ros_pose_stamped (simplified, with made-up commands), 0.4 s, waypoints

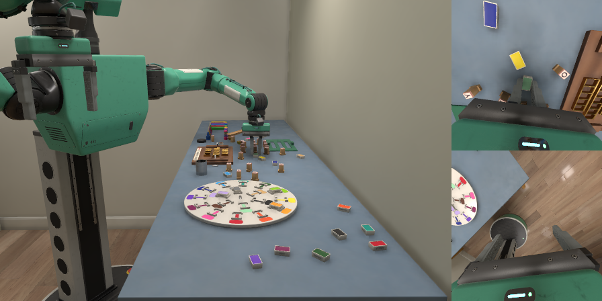R 451 -362 310, 0 0 -100, 0 -100 0, 110. L 402 501 21, 0 -1 -100, -90 -44 0, 19. Base. Camera 1021 -722 387, -51 82 -25, 85 53 -1
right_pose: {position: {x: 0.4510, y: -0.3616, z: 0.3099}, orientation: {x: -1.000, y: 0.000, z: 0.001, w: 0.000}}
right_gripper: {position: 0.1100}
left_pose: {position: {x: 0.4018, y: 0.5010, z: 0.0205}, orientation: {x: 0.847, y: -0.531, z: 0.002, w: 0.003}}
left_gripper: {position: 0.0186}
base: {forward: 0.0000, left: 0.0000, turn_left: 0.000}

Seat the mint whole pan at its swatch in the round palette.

right_pose: {position: {x: 0.4511, y: -0.3615, z: 0.3099}, orientation: {x: -1.000, y: 0.000, z: 0.000, w: 0.000}}
left_pose: {position: {x: 0.4050, y: 0.4939, z: 0.0673}, orientation: {x: 0.847, y: -0.531, z: 0.002, w: 0.003}}
left_gripper: {position: 0.0126}
base: {forward: -0.0001, left: 0.0001, turn_left: 0.000}
